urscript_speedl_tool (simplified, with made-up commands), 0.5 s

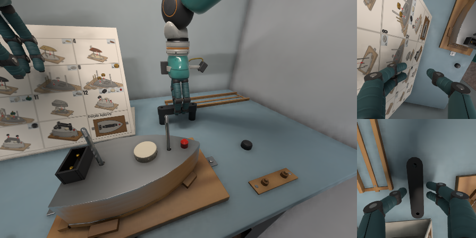R -2 169 349, 0 100 0, 25 0 -97, 39, tips 0 -29 146, 12 28 146, -12 28 146. L -291 34 242, -1 100 0, 49 1 -87, 40, tips 0 30 146, 12 -27 146, -12 -28 147. Base. Head -8 32. Camera 225, 0 53 85, 100 0 0

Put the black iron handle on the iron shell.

right: speedl(in_tool([0.000, 0.000, -0.001, 0.00, 0.00, 0.00]), a=5)
right: rq_move(224)
right: set_thumb([0.000, 0.027, 0.000])
right: set_index([0.000, -0.023, 0.000])
right: set_middle([0.000, -0.025, 0.000])
left: speedl(in_tool([0.000, 0.000, 0.000, 0.00, 0.00, 0.00]), a=5)
left: rq_move(173)
left: set_thumb([0.000, 0.000, 0.000])
left: set_index([0.000, 0.000, 0.000])
left: set_middle([0.000, 0.000, 0.000])
set_base([0.000, 0.000, 0.000])
set_head([0.00, 0.00])
